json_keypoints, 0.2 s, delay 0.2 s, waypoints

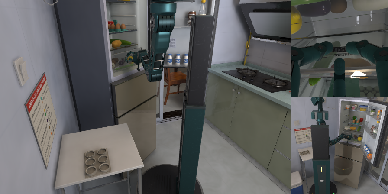R 393 -505 1165, 82 -55 -13, 51 61 61, 23, tips 0 -21 153, 17 10 152, -16 9 151. Base. Camera 16 1031 1529, 14 -90 -42, -99 -14 -2
{"arm": {"points": [293.8, -439.0, 1179.8, 381.8, -518.5, 1151.8, 403.4, -492.2, 1177.8], "thumb": [0.0, -20.6, 152.6], "index": [17.3, 10.0, 152.0], "middle": [-16.2, 9.3, 151.3]}, "base": [0.0, 0.0, 0.000]}

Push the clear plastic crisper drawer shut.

{"arm": {"points": [304.4, -444.1, 1180.3, 390.3, -525.9, 1149.1, 416.1, -494.7, 1179.7], "thumb": [0.0, -20.7, 152.3], "index": [17.7, 10.2, 151.7], "middle": [-27.6, 16.3, 155.9]}, "base": [0.0, 0.0, -0.001]}
